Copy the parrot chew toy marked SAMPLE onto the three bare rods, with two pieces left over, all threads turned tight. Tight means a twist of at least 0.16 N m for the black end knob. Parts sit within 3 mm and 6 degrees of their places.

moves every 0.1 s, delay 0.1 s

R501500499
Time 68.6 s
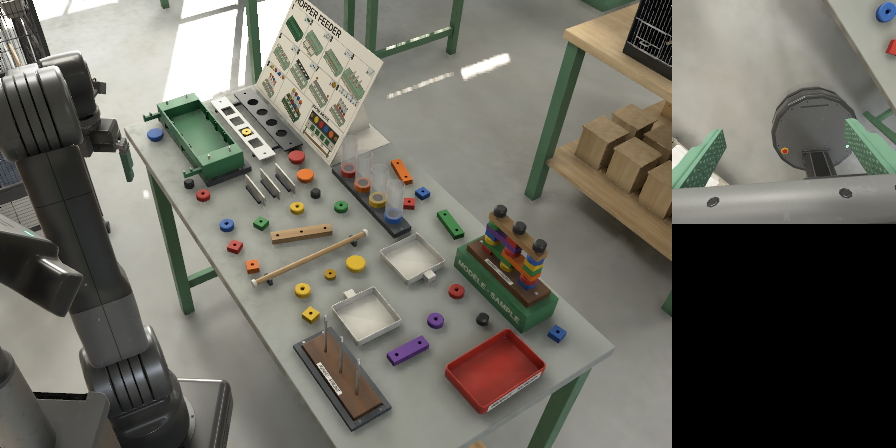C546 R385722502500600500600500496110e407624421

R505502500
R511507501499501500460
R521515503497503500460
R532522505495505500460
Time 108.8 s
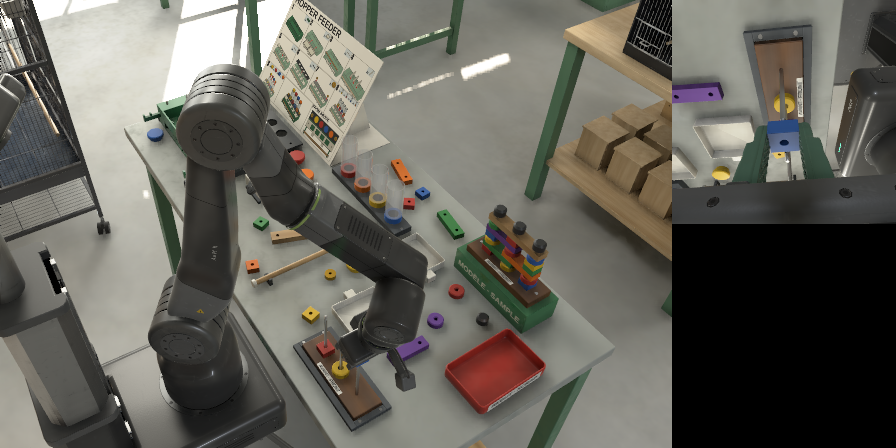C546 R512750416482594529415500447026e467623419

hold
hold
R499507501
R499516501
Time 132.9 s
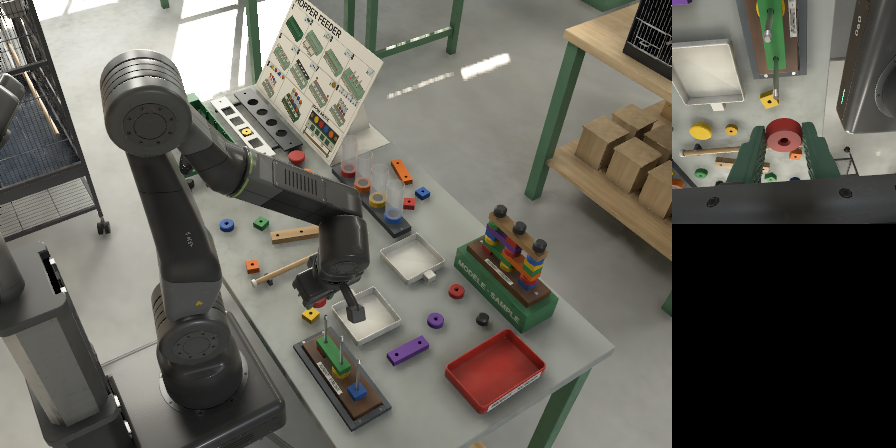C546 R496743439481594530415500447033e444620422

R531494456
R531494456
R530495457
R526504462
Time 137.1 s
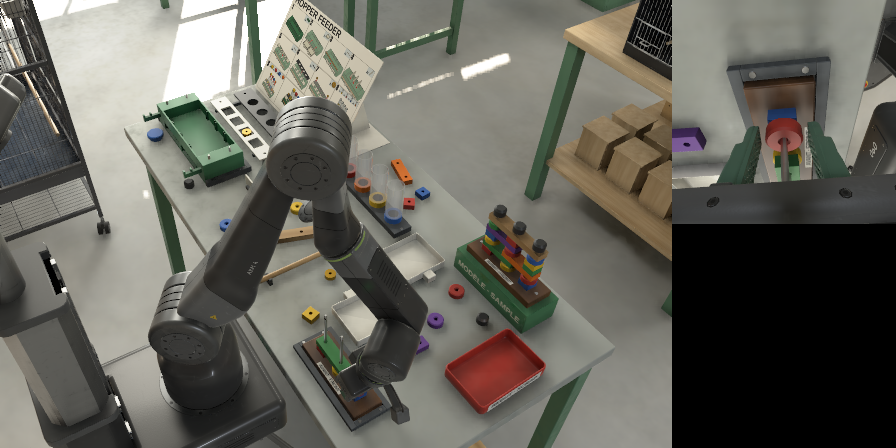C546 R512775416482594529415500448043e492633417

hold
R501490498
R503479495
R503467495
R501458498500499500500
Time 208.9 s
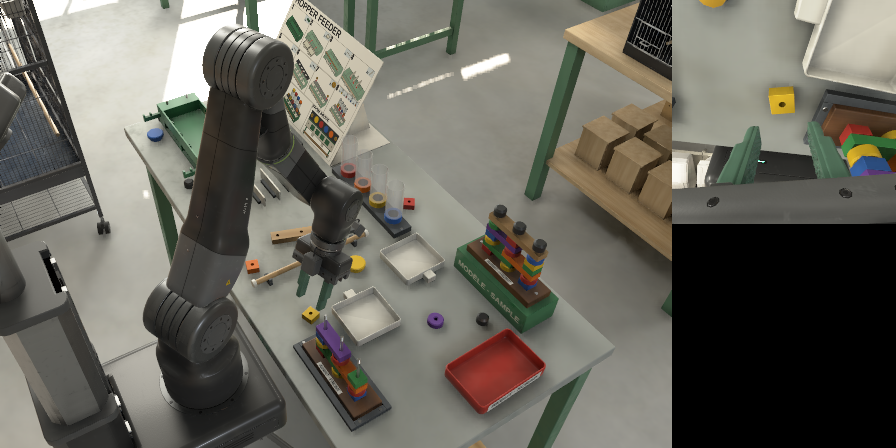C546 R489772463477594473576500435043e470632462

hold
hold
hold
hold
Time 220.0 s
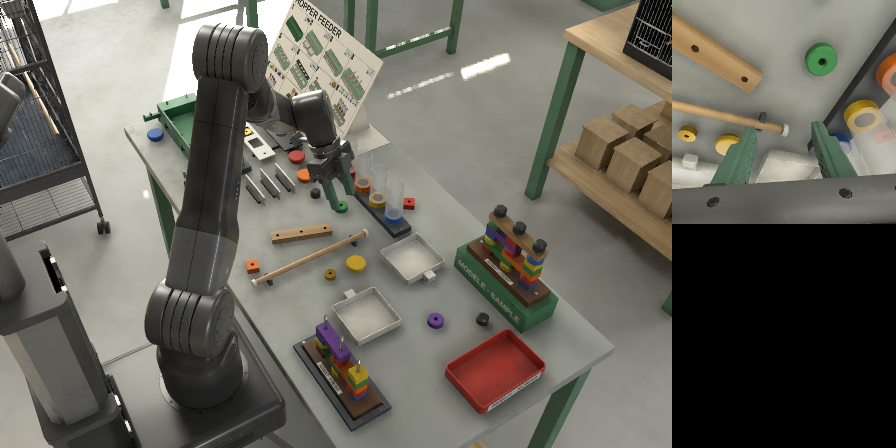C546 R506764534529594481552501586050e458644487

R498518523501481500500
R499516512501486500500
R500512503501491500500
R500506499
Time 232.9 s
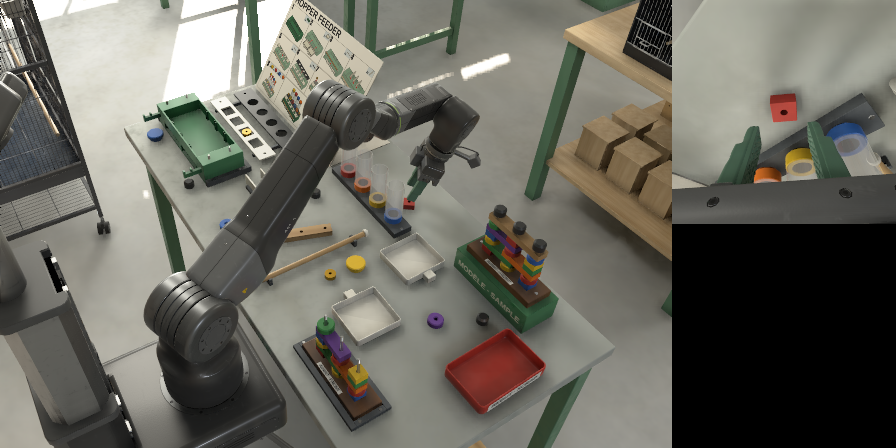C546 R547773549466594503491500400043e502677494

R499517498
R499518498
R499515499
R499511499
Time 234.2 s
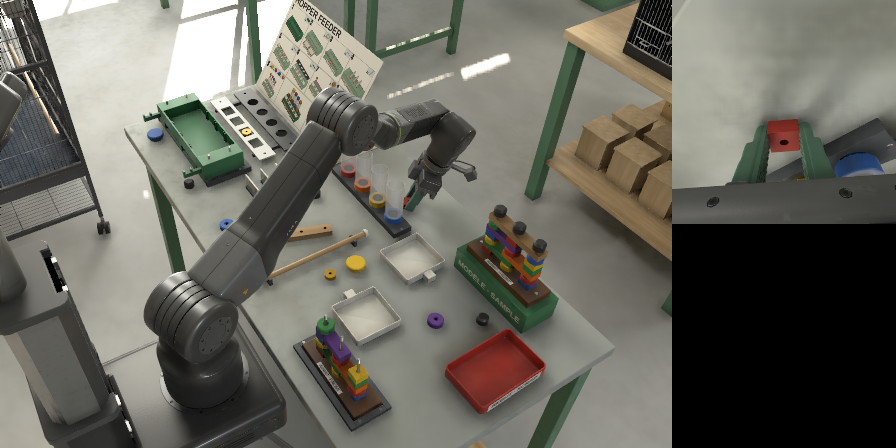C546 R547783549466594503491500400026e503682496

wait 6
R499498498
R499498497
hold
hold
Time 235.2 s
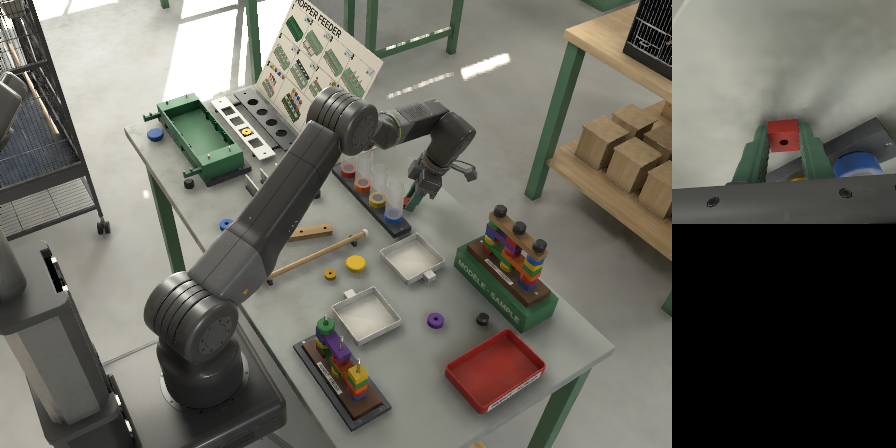C546 R547783548466594503491500400026e503681496

hold
R499490499
R500478499
R500463499
R500452499
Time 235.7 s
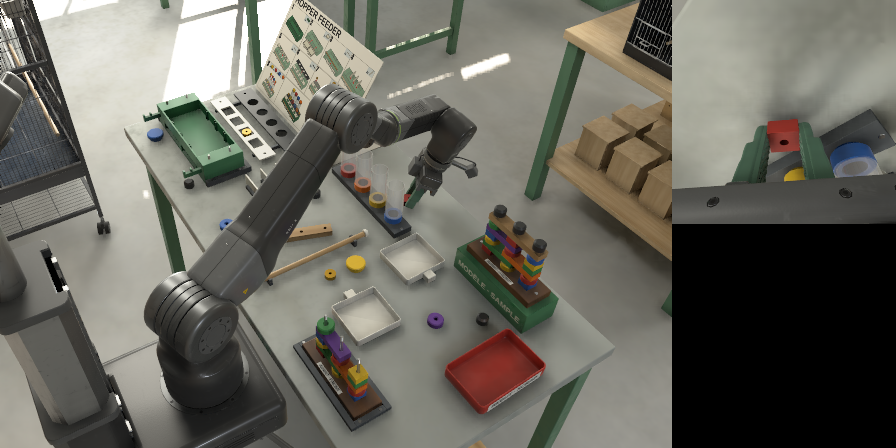C546 R547779548466594503491500400026e503679495

R499447499500499500500
R499447497500498500500
R497449491500495500500
R494452482500492501500
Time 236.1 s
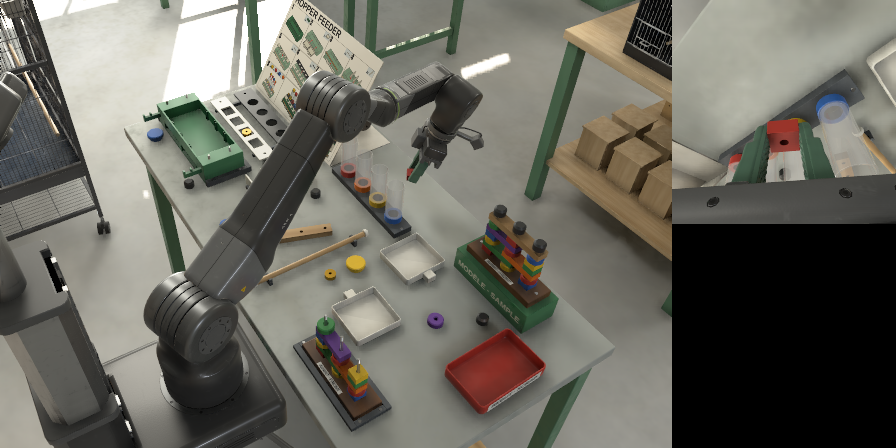C546 R547754548466594502493500400026e498666489

R490464468500491501500
R487478456500491500500
R485490450500492500500
R484498448499492500500
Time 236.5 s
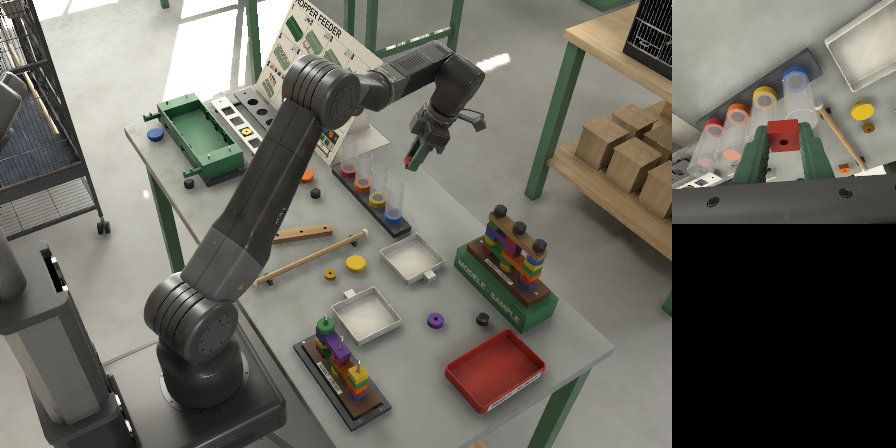C546 R542740533466594498506501400026e492652478

R484503448499493500500
R484503448500493500500
R484503448500493500500
R484503448499493500500
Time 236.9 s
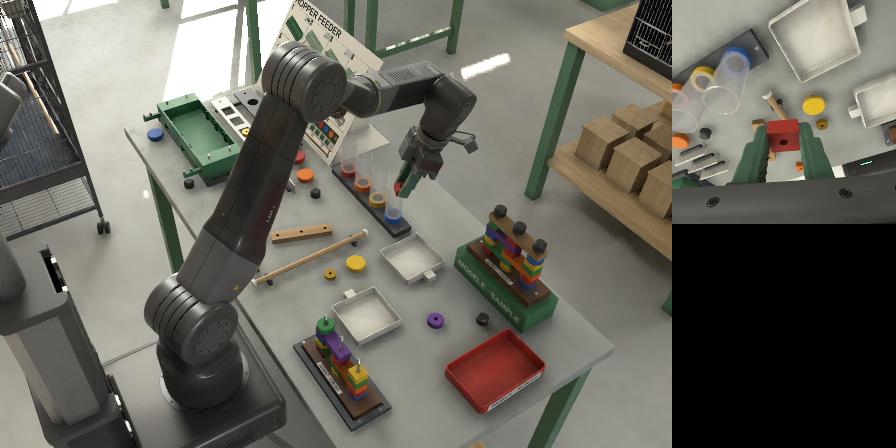C546 R535742510466594495517501402026e486641466

R484503448499493500500
R484502448500492500500
R484502449500492500500
R484503449499493500500
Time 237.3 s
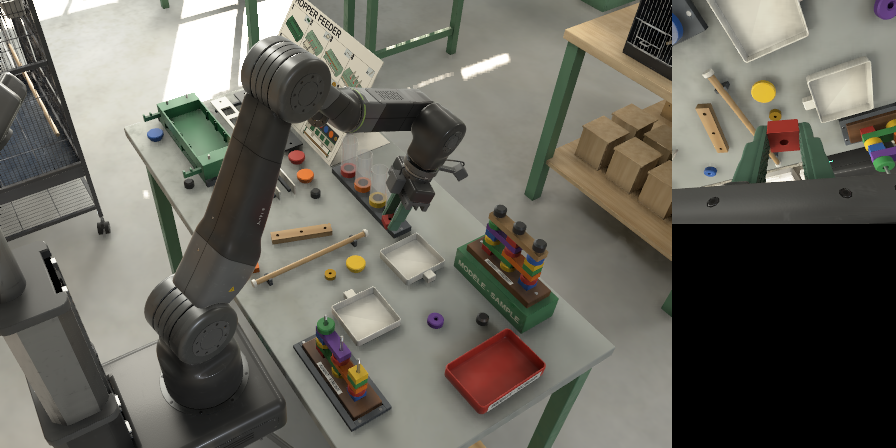C546 R528743490467594491527501404026e481635458

R484503448499493500500
R484502449500493500500
R484502449500493500500
R484503448499493500500
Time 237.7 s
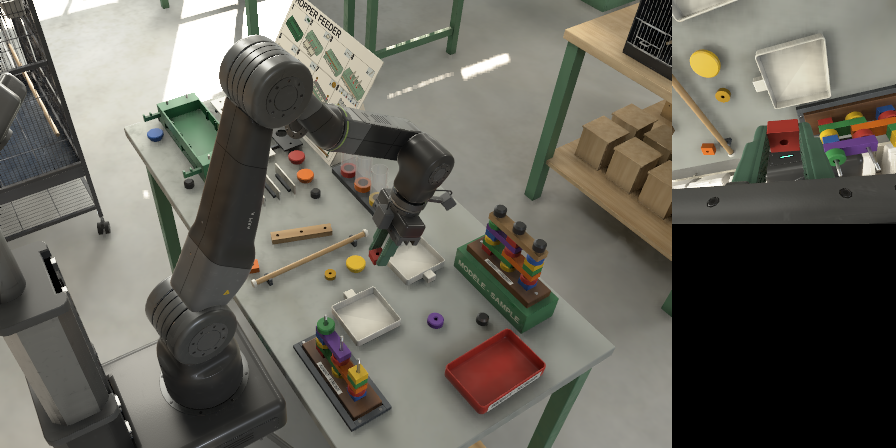C546 R521744467468594488537501407026e475629447

R485503448499493499500
R485502450499493500500
R485502453499493500500
R487502459500494500500
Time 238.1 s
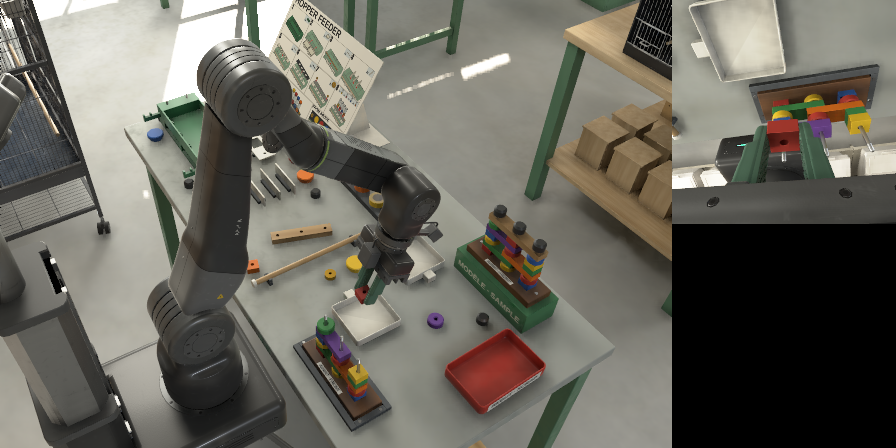C546 R514746445469594484547501412026e469625438

R491501471500496500500
R495501482499498500500
R498501492
hold
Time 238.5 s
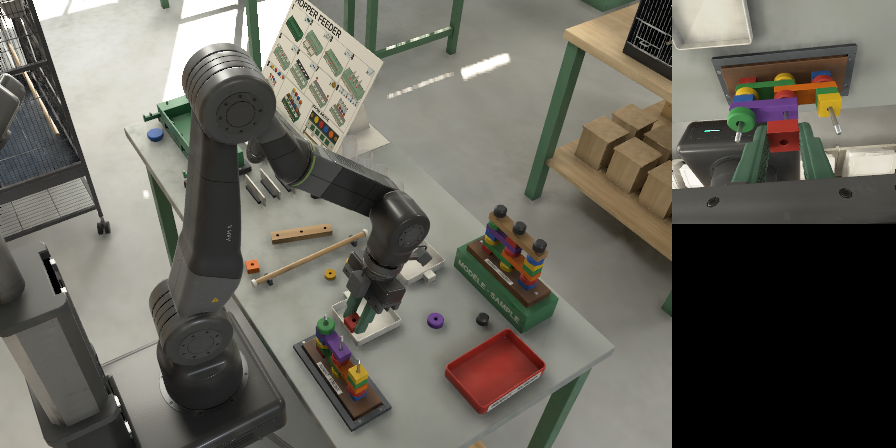C546 R510747431470594482553501415026e465623433

hold
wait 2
R499500501
hold
hold
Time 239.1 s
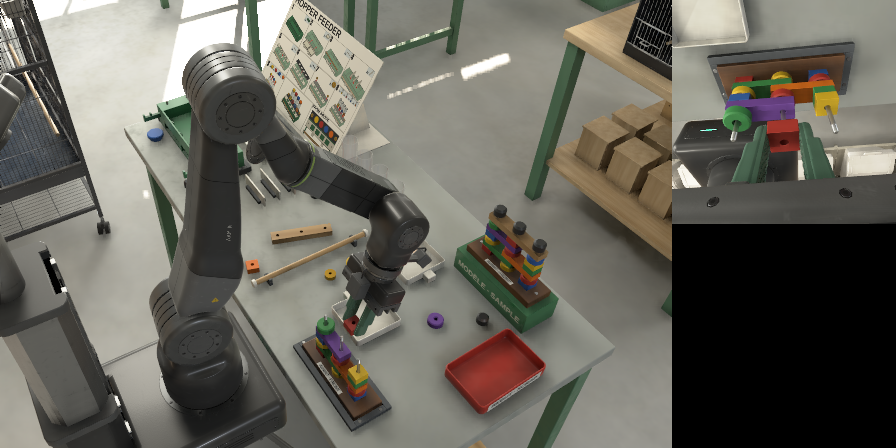C546 R509747431470594482553500415026e465623433

hold
R493501496
R487502493500499499500
R487503493
R490505495500500500500
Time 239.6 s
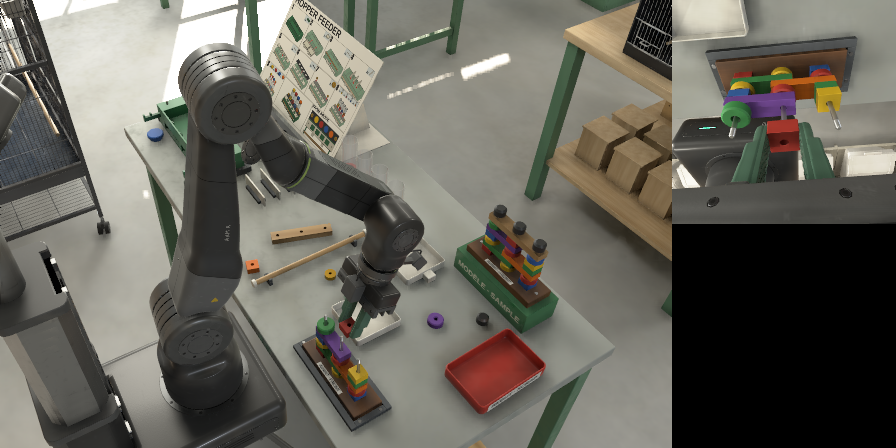C546 R507748429471594482553500415026e463623432

R495506497
R499506499
hold
R500501500
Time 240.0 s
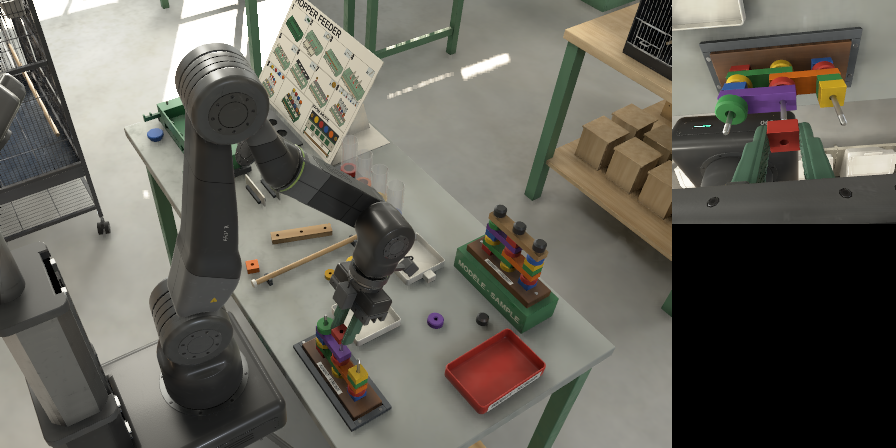C546 R504750428471594482553500415026e464623432

R499500500
hold
R499501500
R500505500
R500511500
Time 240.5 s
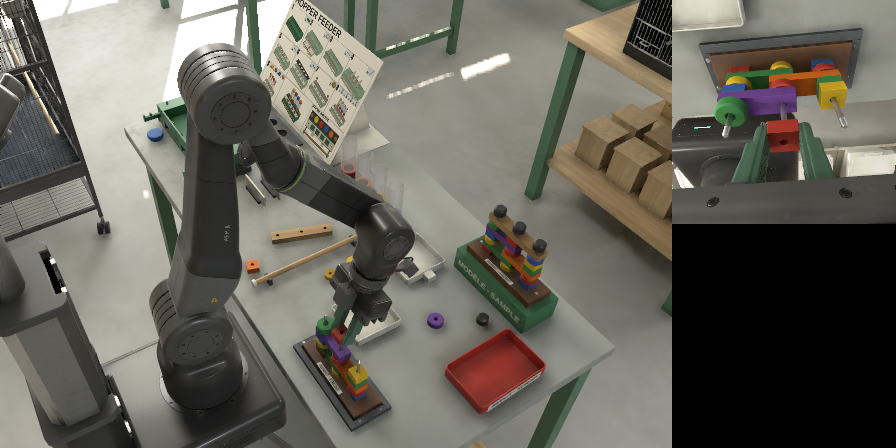C546 R504751428471594482553500415026e464623432

R500516500
R499517500
R499514500
R500509500500500500510
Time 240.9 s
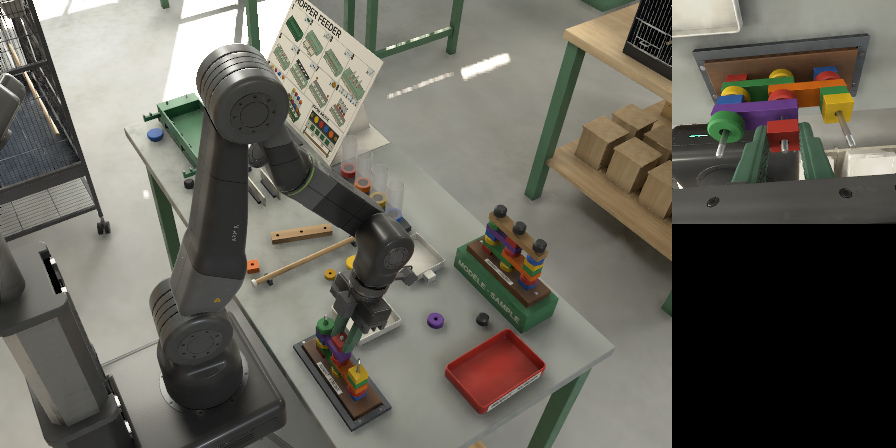C546 R504758428471594482553500415026e472625435

hold
hold
R499500500
hold
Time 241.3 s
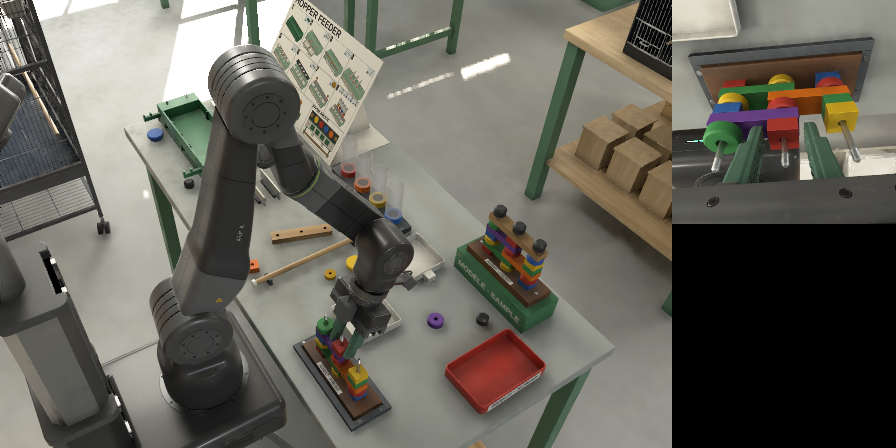C546 R504759428471594482553500415036e473626436

hold
hold
R502491502
R504481504
R501472508
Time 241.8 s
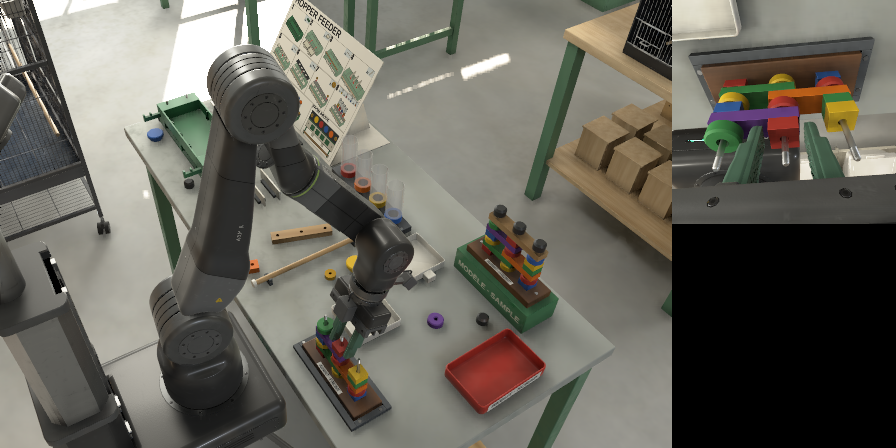C546 R505758428470594482553500415036e472625435

R495470513500500500514
R484481526
R474495537
R470502542
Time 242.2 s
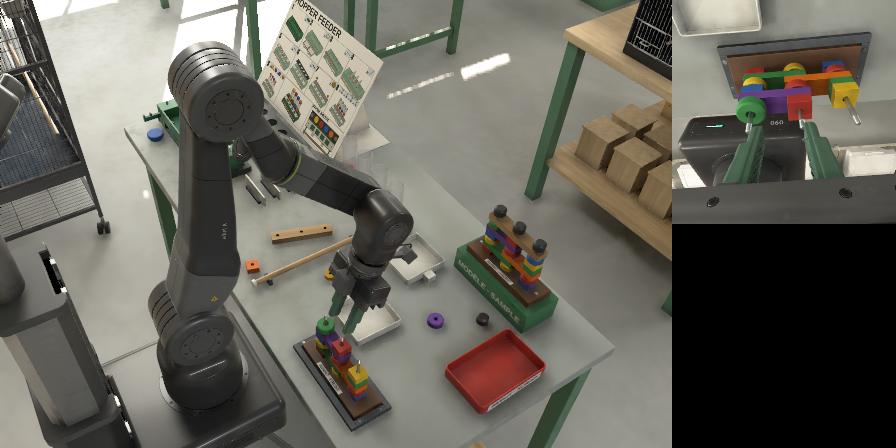C546 R501747438471594482553500415050e459622433

R469503543
R469504543
R469504543
R469503544
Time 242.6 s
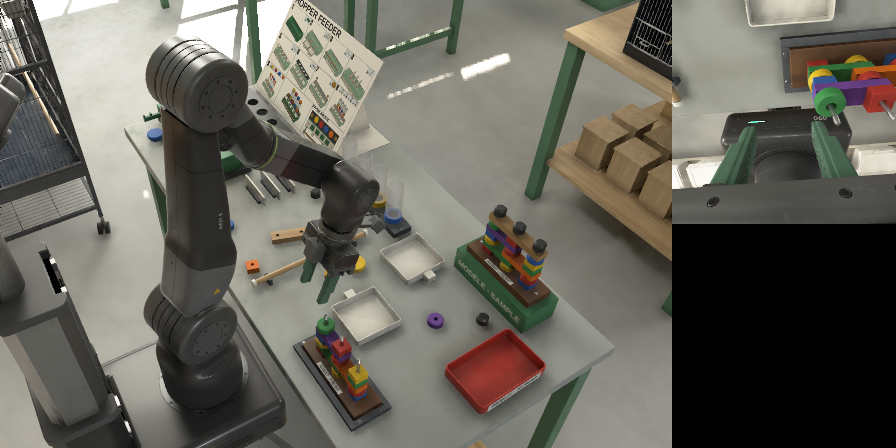C546 R488749457471594481553499416050e454622438

R469503544
R469504543
R469504543
R469503543
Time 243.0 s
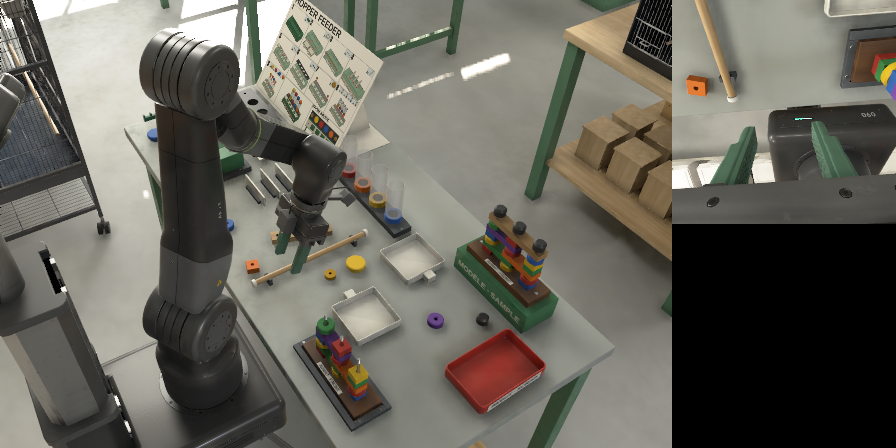C546 R474750476471594481554499416050e451623445

R469503543
R469504543
R470504543
R470503544
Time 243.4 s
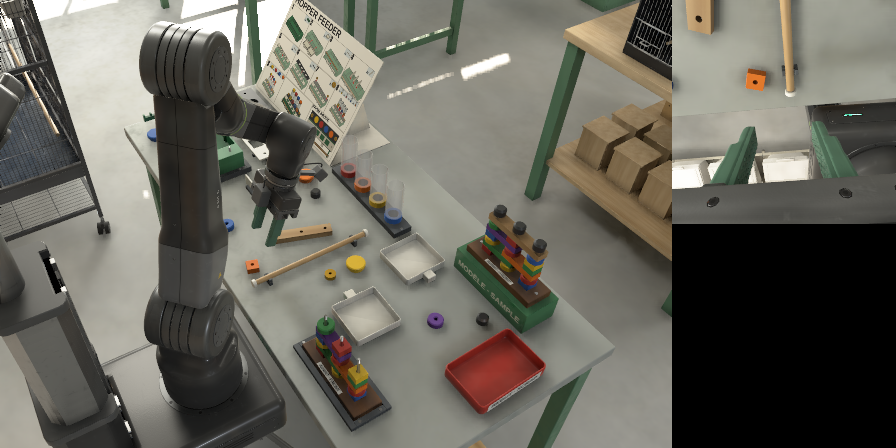C546 R461751495471594481553499416050e448626455

R470504544
R469505543
R470507542
R473516539
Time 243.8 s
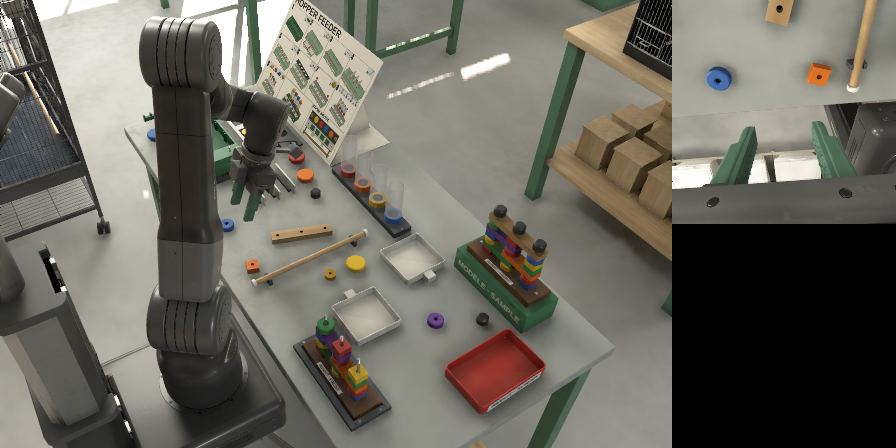C546 R449753512471594481553499415050e445629464

R476526534
R483534524
R491538513
R497530505
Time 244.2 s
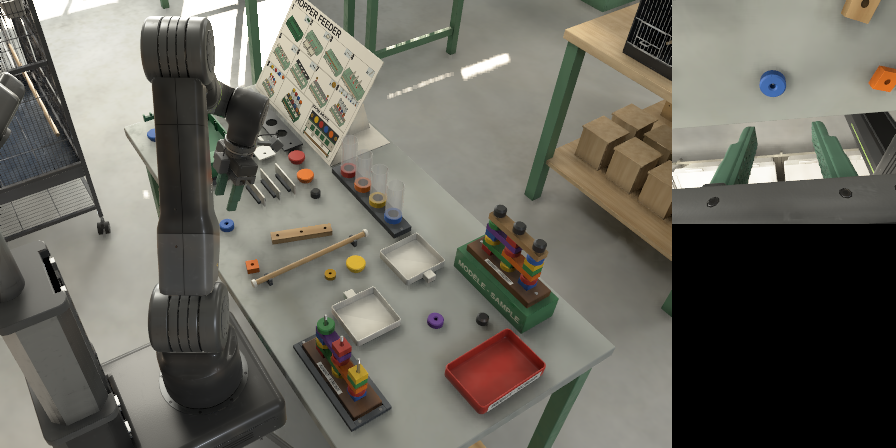C546 R439763527471594481553499415050e440637480

R499519501
R500508499
R500502499
hold
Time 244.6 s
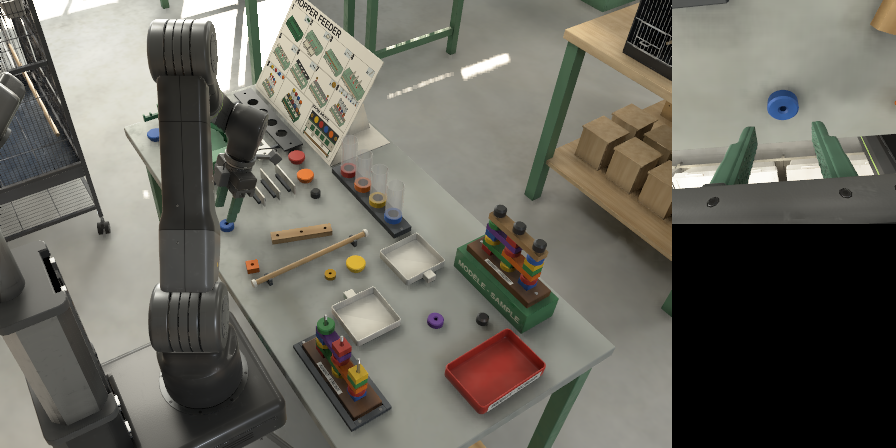C546 R438772529471594482553500415050e440642487

hold
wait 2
R501499498
hold
hold
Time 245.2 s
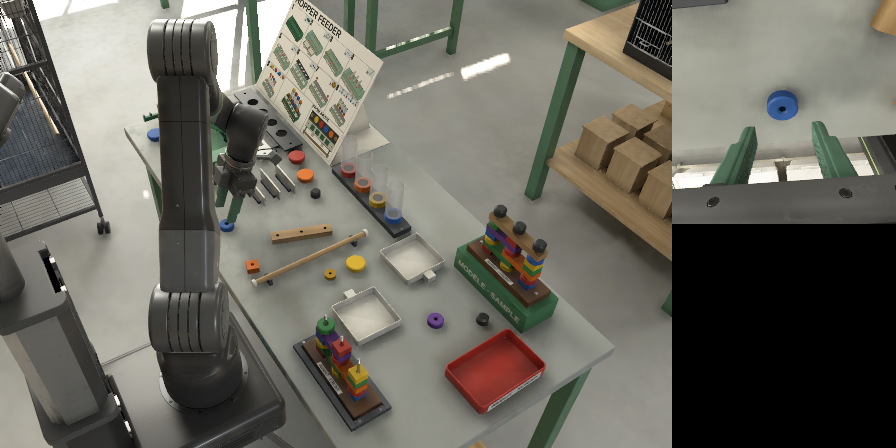C546 R438772529471594482553500415050e440642487

hold
R500507499
R500514500
R500518500
R500518499
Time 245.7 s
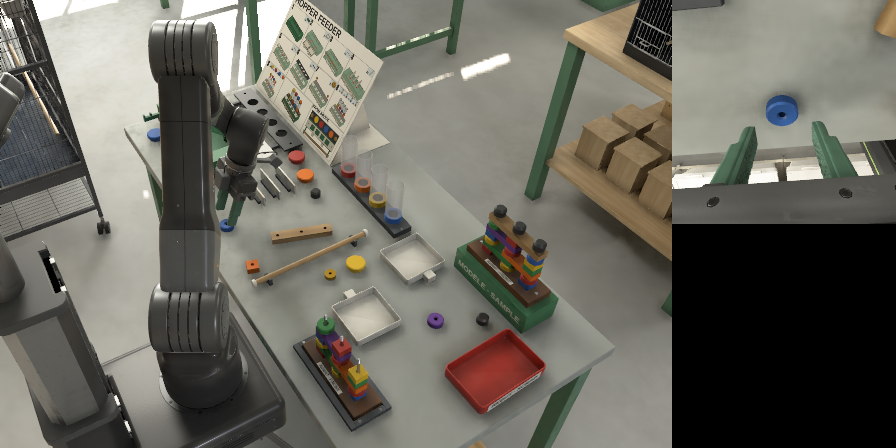C546 R438776529471594482553500415050e440643489

R500516499
R500511499
R500506499
hold
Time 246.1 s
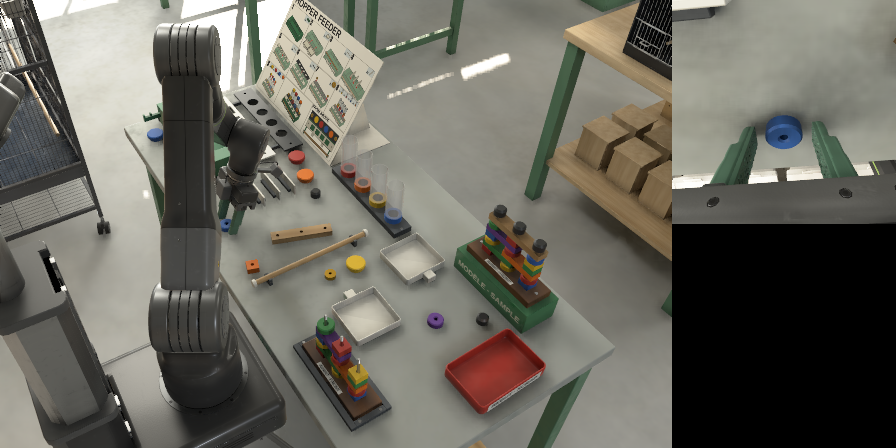C546 R438783529471594481553500415050e440648494

hold
R500499499500500500460
R500499499500500500460
R500499499500500500460
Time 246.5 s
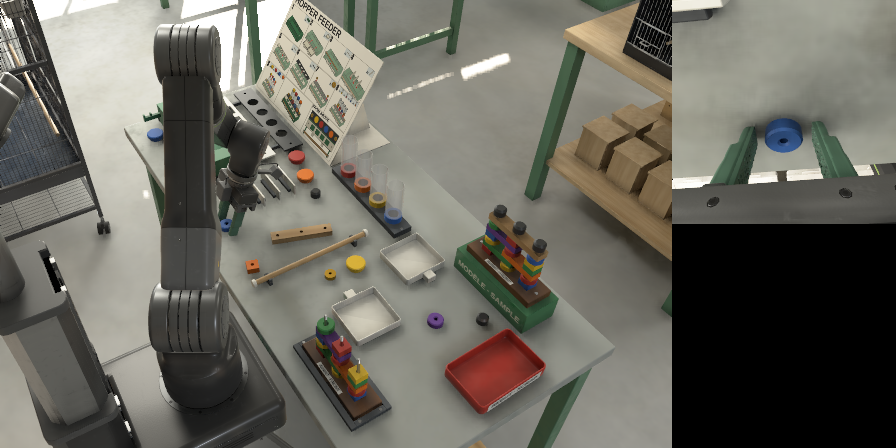C546 R438783529471594481553500415038e440648494

R500499499500500500462
hold
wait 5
R501491499
R501479499
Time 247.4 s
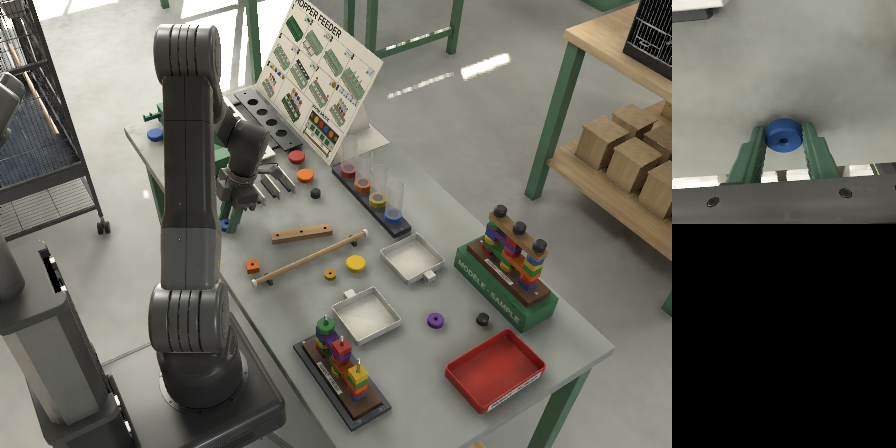C546 R438782529471594481553500415033e440647493

R503465495
R507456489
R514458479
R521466470500500500500
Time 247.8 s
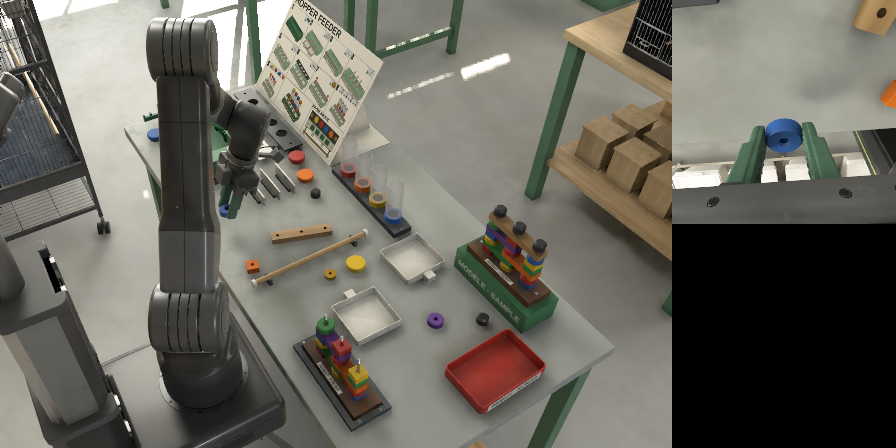C546 R440767526471594482553500415033e441639483

R527476464
R529485460
R530490458
R531491457
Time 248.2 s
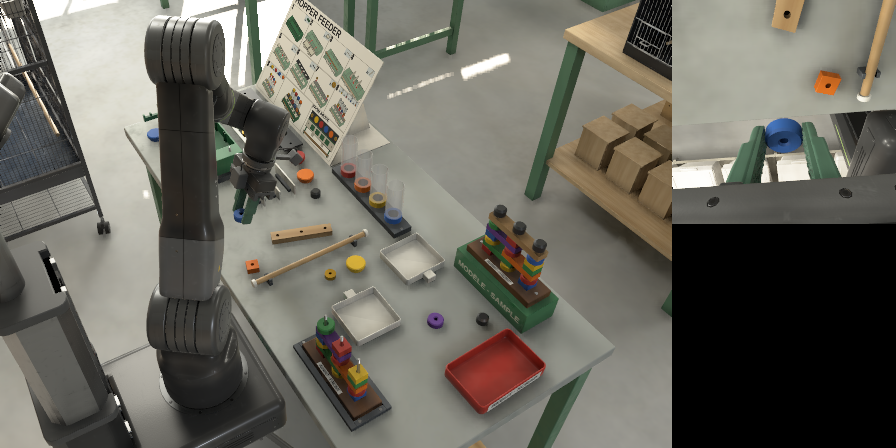C546 R452757509470594482553501415033e446630467

R531491457
R531491457
R531492457
R531492457
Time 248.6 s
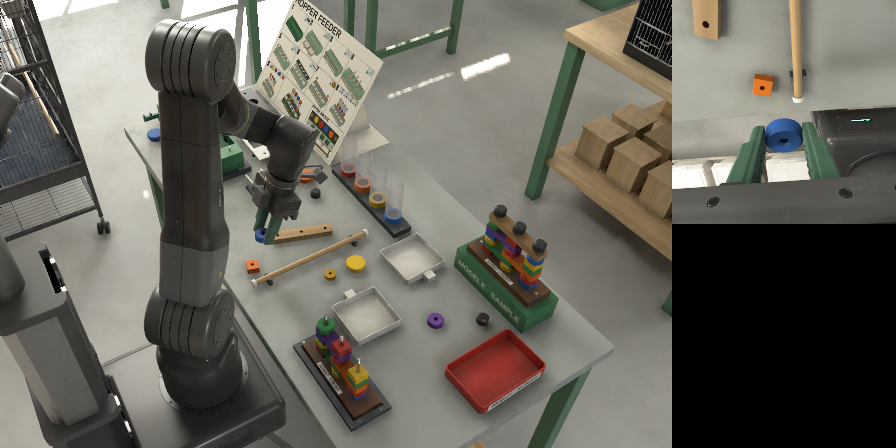C546 R467753488470594482553501415033e451625452

R531492457
R531491457
R531491458
R531492458
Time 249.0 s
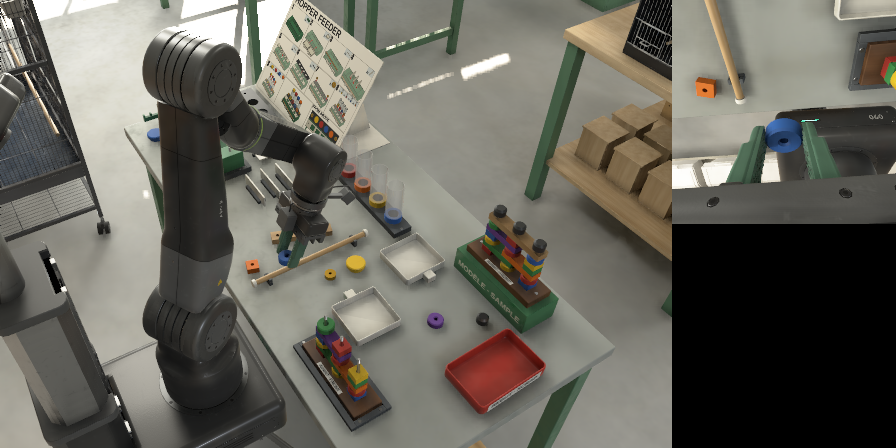C546 R480749469470594483553501415033e453622441

R532492458
R532492457
R531492457
R531492458
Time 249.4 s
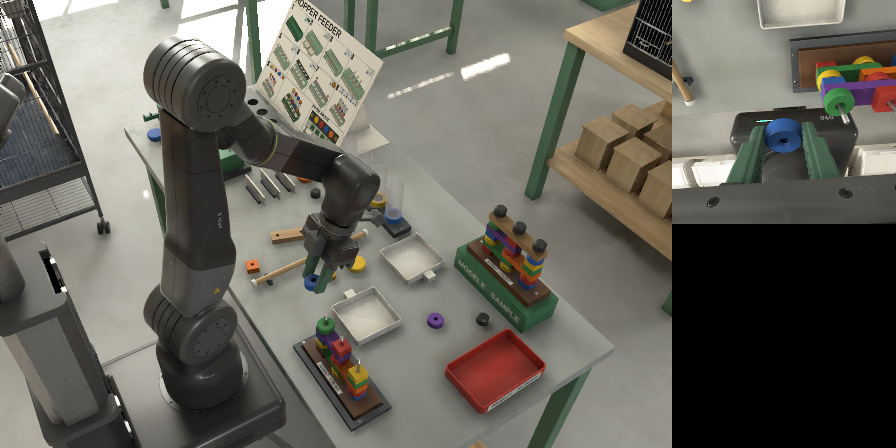C546 R492746453470594483553501415033e455622435

R531491458
R531491458
R532492458
R531494459
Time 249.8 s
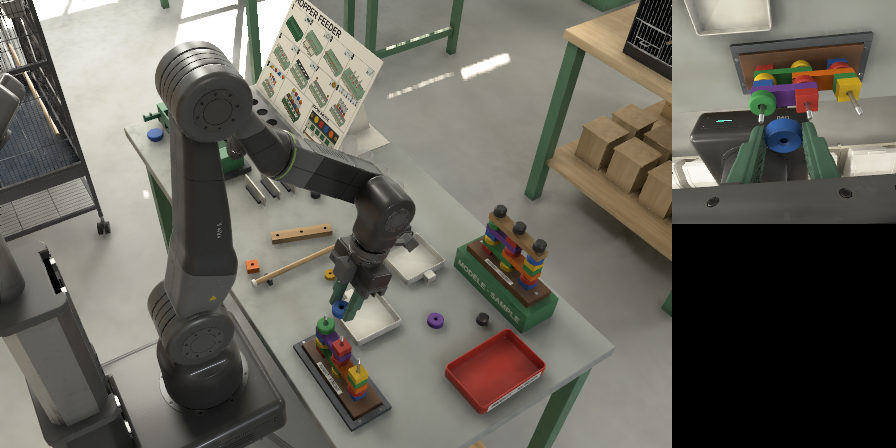C546 R506742434470594483553501415033e458622431

R527502464
R522511471
R514515483
R506514494
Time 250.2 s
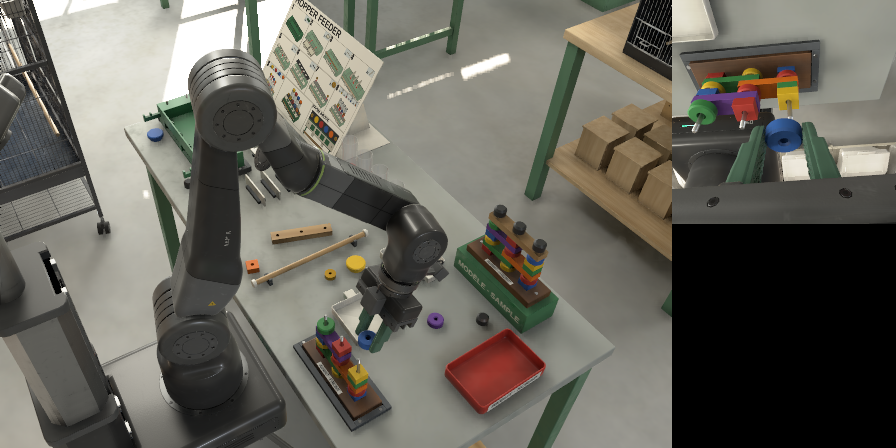C546 R516745419470594482553501415033e469624429

R501508499
hold
hold
hold
hold
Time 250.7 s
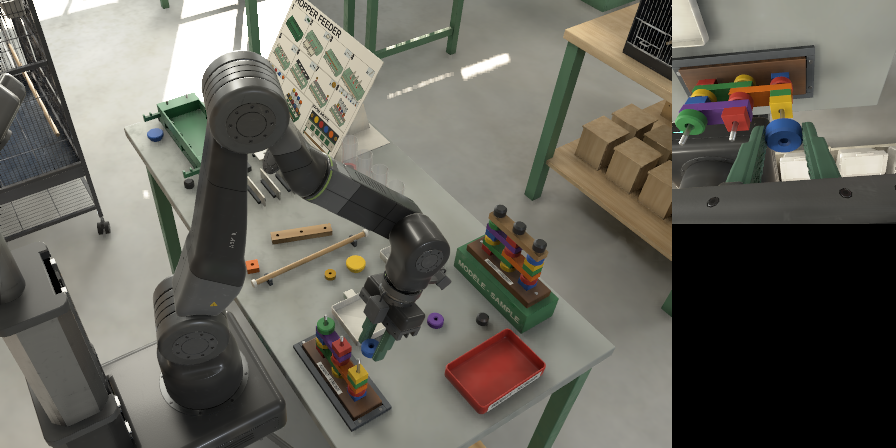C546 R517747419471594482553500415033e471625430

R499500501
hold
R499500501
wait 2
R492501496
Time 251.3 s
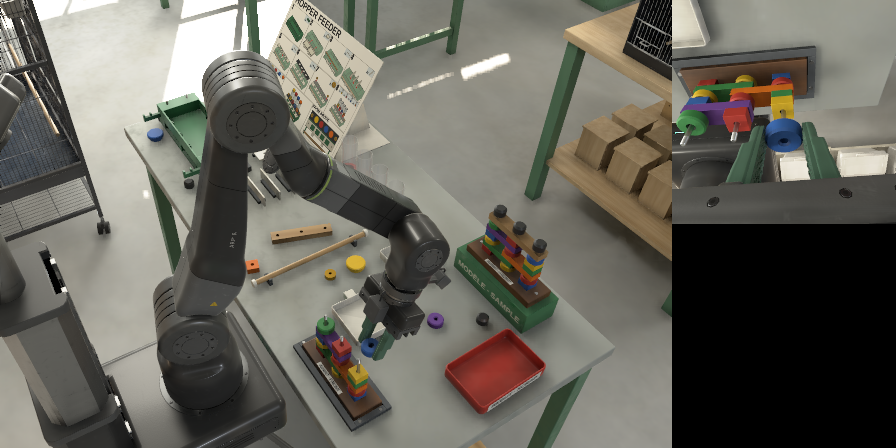C546 R517747419471594482553500415033e471625430

R486502492
R487504493
R492506496
R495506498
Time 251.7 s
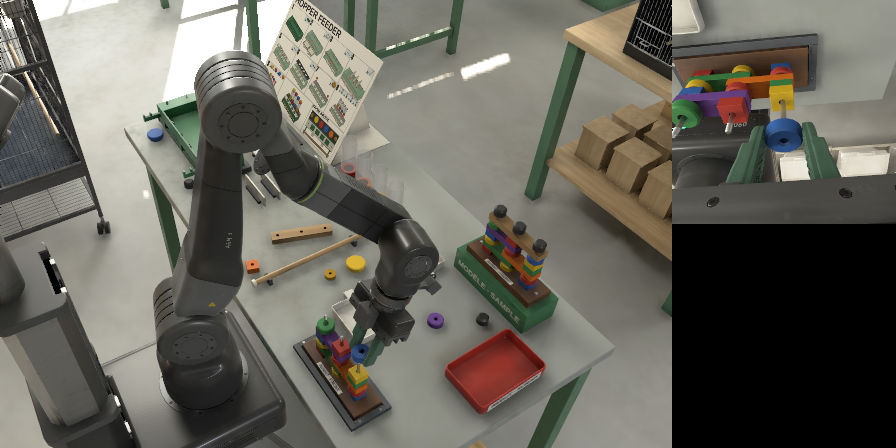C546 R512749416471594482553500415033e469624429

R498505499
R499504500
hold
hold
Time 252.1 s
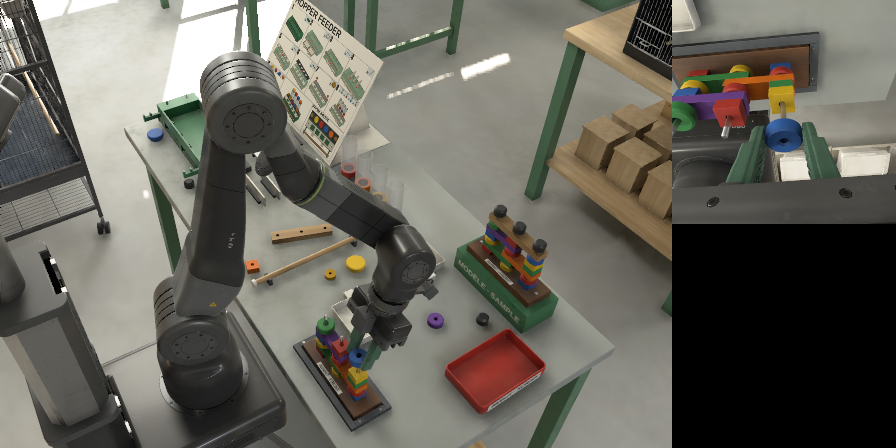C546 R512751416471594482553500415033e470624429

R500499500
R500500500
R499505500
R499511500
R500516500
R500518500
